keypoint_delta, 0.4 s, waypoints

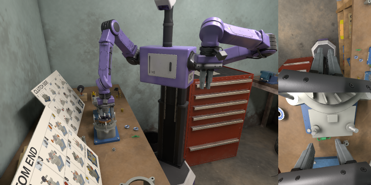R -200 487 921, 0 100 0, -93 0 -37, 53. L 263 216 667, 0 100 -1, -100 0 7, 13. Base. Camera 534, 0 34 94, 100 1 0

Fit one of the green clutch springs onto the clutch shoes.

R501535499500501500501501499 L500500500 B500500500
